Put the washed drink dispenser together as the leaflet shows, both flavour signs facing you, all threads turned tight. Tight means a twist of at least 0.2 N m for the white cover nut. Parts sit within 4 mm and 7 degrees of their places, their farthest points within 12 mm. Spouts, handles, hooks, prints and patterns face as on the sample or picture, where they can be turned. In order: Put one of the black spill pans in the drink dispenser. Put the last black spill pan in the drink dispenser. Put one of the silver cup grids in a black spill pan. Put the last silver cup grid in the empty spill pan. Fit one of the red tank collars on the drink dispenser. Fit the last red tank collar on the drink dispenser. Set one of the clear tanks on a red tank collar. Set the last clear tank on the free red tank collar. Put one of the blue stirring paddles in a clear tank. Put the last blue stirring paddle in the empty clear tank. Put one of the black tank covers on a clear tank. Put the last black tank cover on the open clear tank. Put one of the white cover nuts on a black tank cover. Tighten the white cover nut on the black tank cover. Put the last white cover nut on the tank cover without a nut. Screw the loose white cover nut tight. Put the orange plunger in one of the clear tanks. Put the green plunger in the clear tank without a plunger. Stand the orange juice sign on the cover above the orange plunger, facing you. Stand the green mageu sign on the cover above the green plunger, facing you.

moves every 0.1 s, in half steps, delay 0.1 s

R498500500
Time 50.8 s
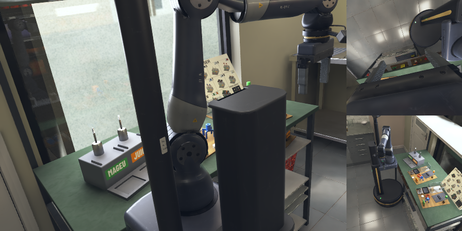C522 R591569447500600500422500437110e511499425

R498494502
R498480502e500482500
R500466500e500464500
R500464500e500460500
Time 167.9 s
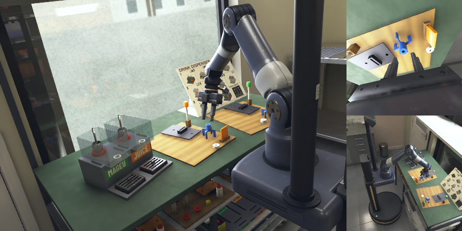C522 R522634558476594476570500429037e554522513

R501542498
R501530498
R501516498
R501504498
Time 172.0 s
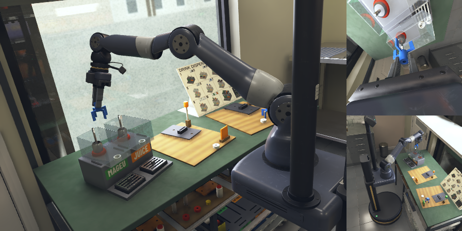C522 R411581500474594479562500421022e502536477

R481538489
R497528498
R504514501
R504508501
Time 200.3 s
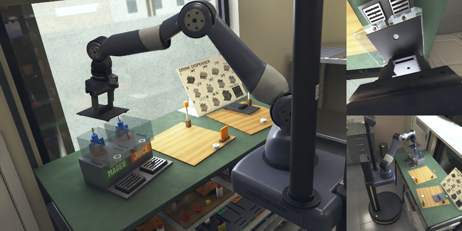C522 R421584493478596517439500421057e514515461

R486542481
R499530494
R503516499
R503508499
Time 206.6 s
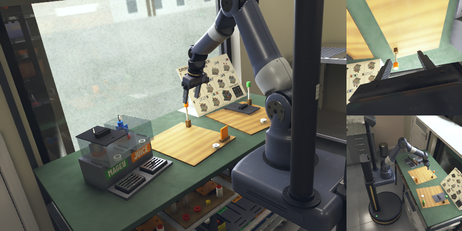C522 R508608568477595522431500428072e552506493

R583518569501504498500
R582518571
R584516572502504501500
R585516570
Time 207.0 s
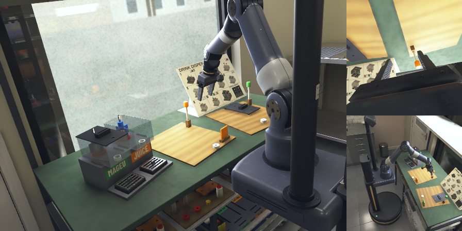C522 R528612586477595523429500430072e560513505

R583516569502504501500
R582518571
R582518571503504499500
R583518569
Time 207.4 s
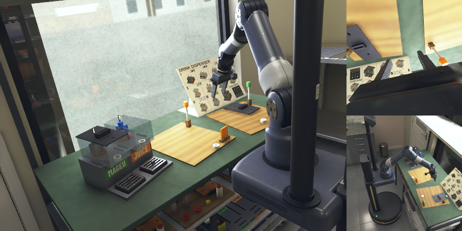C522 R546616601477594524427499431072e568522515

R583518569502504501500
R583522569
R580526567
R577536568503504499500
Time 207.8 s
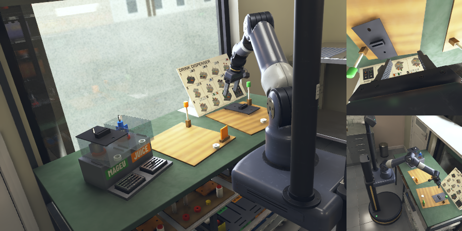C522 R561620615477594524426499433072e575532523

R572546561
R556556546
R539560532
R519550515502502501500
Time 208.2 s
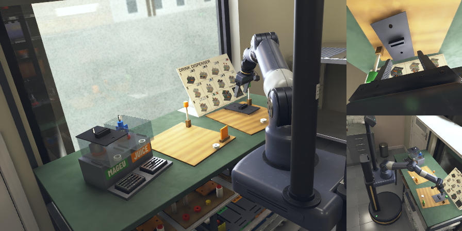C522 R578632629477594525425500434072e583557533

R505532503
R498516499
R498508499
hold
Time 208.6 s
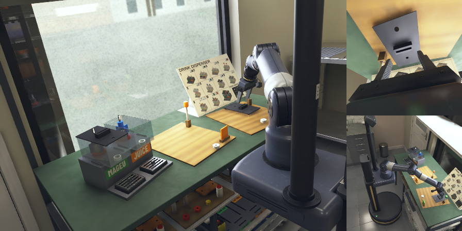C522 R579639630477594526424500435072e584561534

R499498497
hold
hold
hold
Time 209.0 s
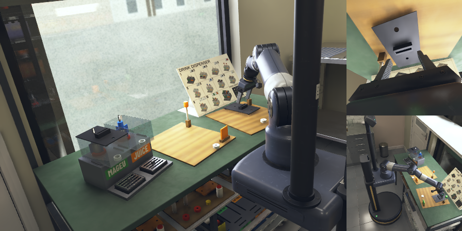C522 R579639630477594526424500435072e584561534

hold
R499498497
R498498496
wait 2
R499498497
hold
R499504497
R500520500
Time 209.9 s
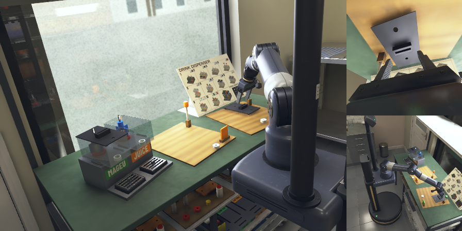C522 R579639630477594526424500435072e584561534

R500534500
R501538498
R499532497
R499520497
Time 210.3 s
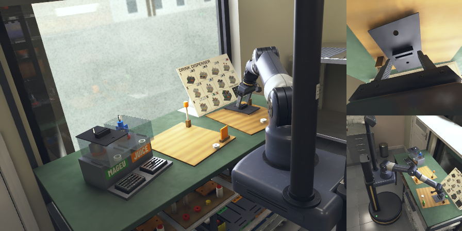C522 R579646630477594526424500435072e584565535

R499510497
hold
hold
R501496498501500498460
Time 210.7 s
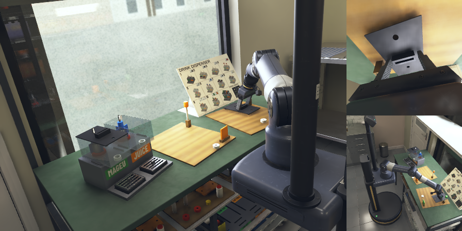C522 R579649630477594526424500435072e584567535

R501498498501500498460
R499498497500500500460
R499498497500500500460
R499498497500500500490
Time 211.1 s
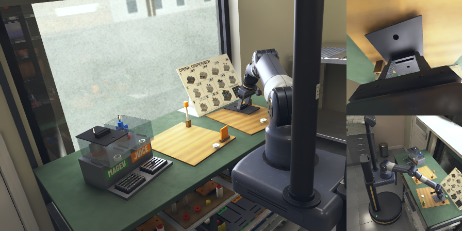C522 R579649630478594526424500435057e583567535

R499498497500500500490
R499498497500500500490
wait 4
R499480497
R498458496
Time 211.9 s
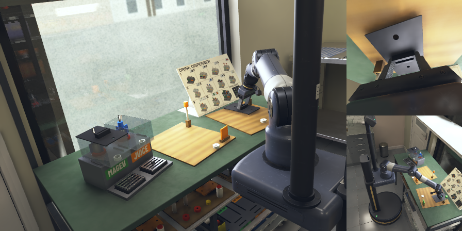C522 R579648630478594526424500435057e583566535

R491430492
R481412485
R466406472500498500500
R453412458
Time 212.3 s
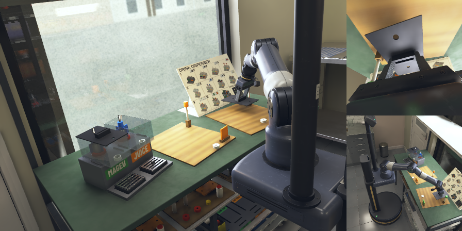C522 R574631627478594526425500434057e581551532

R439424448500498500500
R431438441500496500500
R423452435
R420462433499496502500
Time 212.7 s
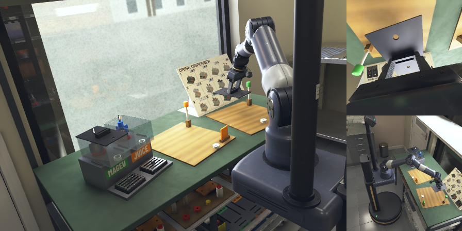C522 R562619617477594526426501433057e576535525

R418468432
R420472433500496500500
R418474432500496500500
R417474431498496499500
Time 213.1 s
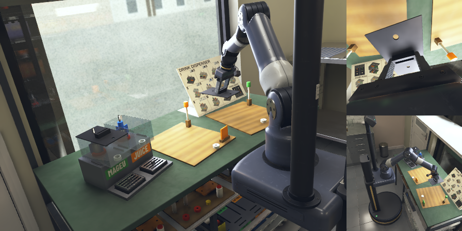C522 R544613602477594525427501431057e568521514

R418474432497496501500
R418474432499496502500
R419474430500496500500
R418474429500496500500
